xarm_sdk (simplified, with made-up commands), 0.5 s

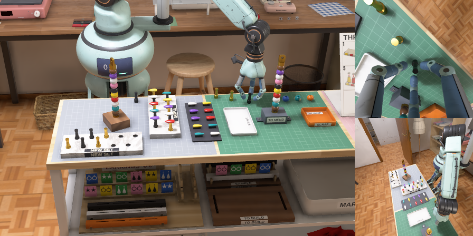R 347 510 38, 0 -1 -100, -18 98 -1, 32, tips 0 -24 146, 21 12 147, -20 12 146. Base. Camera 1926 93 965, -84 8 -54, 8 100 1
arm.set_servo_cartesian([346.5, 510.2, 37.9, -179.4, -0.2, -169.4])
arm.set_gripper_position(190)
arm.move_thumb(0.0, -24.1, 146.5)
arm.move_index(20.6, 11.9, 146.6)
arm.move_middle(-20.3, 12.1, 146.1)
base.move(0.0, 0.0, 0.0)

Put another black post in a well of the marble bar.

arm.set_servo_cartesian([342.5, 510.3, 36.3, -179.4, -0.2, -169.4])
arm.set_gripper_position(124)
arm.move_thumb(0.0, -16.8, 146.5)
arm.move_index(15.2, 8.1, 146.7)
arm.move_middle(-16.2, 9.4, 146.2)
base.move(-0.2, -0.1, 0.0)
